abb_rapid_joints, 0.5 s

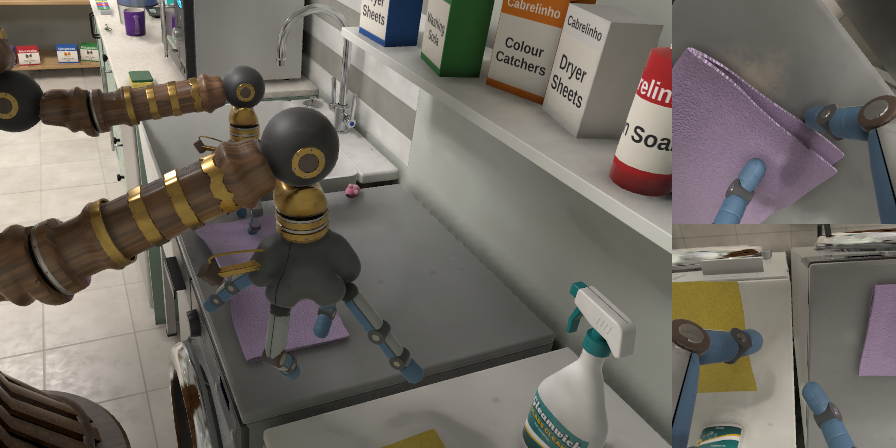R joints -87 -25 105 110 27 -110 -49, 521 -514 1001, 8 0 -100, 74 67 6, 61, tips 0 -41 179, 145 0 158, 0 40 179, -144 0 159. L joints -60 16 50 89 -8 -99 -80, 592 27 871, 0 -8 -100, 0 100 -8, 61, tips 0 40 179, 146 0 158, 0 -40 179, -146 0 158. Torso joints 569. Camera 290 -1056 1540, 37 78 -51, 92 -38 8
T_ROB_R: MoveAbsJ [-87.3,-25.1,105.0,110.3,27.2,-109.8,-49.1], vmax, fine, tool0;
T_ROB_R: g_MoveTo 60.9;
T_ROB_R: Set_thumb [0.0,-40.5,178.6];
T_ROB_R: Set_index [145.5,0.1,157.6];
T_ROB_R: Set_middle [0.1,40.0,179.0];
T_ROB_R: Set_ring [-144.1,0.0,159.3];
T_ROB_L: MoveAbsJ [-60.0,16.1,49.6,89.3,-7.8,-98.7,-79.8], vmax, fine, tool0;
T_ROB_L: g_MoveTo 60.7;
T_ROB_L: Set_thumb [0.0,40.1,178.6];
T_ROB_L: Set_index [145.7,0.1,157.7];
T_ROB_L: Set_middle [0.0,-40.2,178.6];
T_ROB_L: Set_ring [-146.1,0.0,157.5];
Set_torso [568.7];

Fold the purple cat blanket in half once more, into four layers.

T_ROB_R: MoveAbsJ [-87.3,-25.2,105.0,110.4,27.2,-109.9,-49.1], vmax, fine, tool0;
T_ROB_R: Set_thumb [0.0,-40.7,178.6];
T_ROB_R: Set_index [145.4,-0.2,157.6];
T_ROB_R: Set_middle [0.1,39.9,179.0];
T_ROB_R: Set_ring [-146.3,0.0,157.2];
T_ROB_L: MoveAbsJ [-60.2,15.9,49.9,89.3,-6.7,-98.4,-79.2], vmax, fine, tool0;
T_ROB_L: g_MoveTo 47.6;
T_ROB_L: Set_thumb [0.0,32.8,178.3];
T_ROB_L: Set_index [146.5,0.1,157.0];
T_ROB_L: Set_middle [0.3,-32.9,178.7];
T_ROB_L: Set_ring [-145.4,0.0,157.7];
